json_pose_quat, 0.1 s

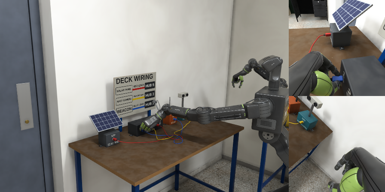R 358 -389 285, 0 1 -100, 100 0 0, 17, tips 15 24 124, 15 70 126, 7 44 74, -10 40 66, -21 39 60. L 753 396 55, 62 -3 -79, -7 -100 -1, 0, tips 8 -40 122, 15 -61 125, 7 -45 62, -10 -43 56, -22 -42 51. Base. Camera -268 1787 692, 57 -79 -23, -81 -59 0
{"right": {"position": [0.358, -0.389, 0.285], "rotation": [0.003, -0.706, -0.708, -0.001], "gripper": 0.017, "thumb": [0.015, 0.024, 0.124], "index": [0.015, 0.070, 0.126], "middle": [0.007, 0.044, 0.074], "ring": [-0.010, 0.040, 0.066], "little": [-0.021, 0.039, 0.060]}, "left": {"position": [0.753, 0.396, 0.055], "rotation": [0.005, 0.944, -0.034, 0.327], "gripper": 0.000, "thumb": [0.008, -0.040, 0.122], "index": [0.015, -0.061, 0.125], "middle": [0.007, -0.045, 0.062], "ring": [-0.010, -0.043, 0.056], "little": [-0.022, -0.042, 0.051]}, "base": [0.000, 0.000, 0.000]}

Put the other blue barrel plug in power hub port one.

{"right": {"position": [0.359, -0.390, 0.284], "rotation": [0.004, -0.706, -0.708, -0.002], "thumb": [0.015, 0.025, 0.125], "middle": [0.006, 0.044, 0.074], "little": [-0.022, 0.039, 0.060]}, "left": {"position": [0.759, 0.386, 0.055], "rotation": [0.011, 0.942, -0.043, 0.332], "thumb": [0.018, -0.068, 0.109], "index": [0.022, -0.028, 0.109], "ring": [-0.010, -0.044, 0.056], "little": [-0.022, -0.042, 0.052]}, "base": [0.000, 0.000, 0.001]}
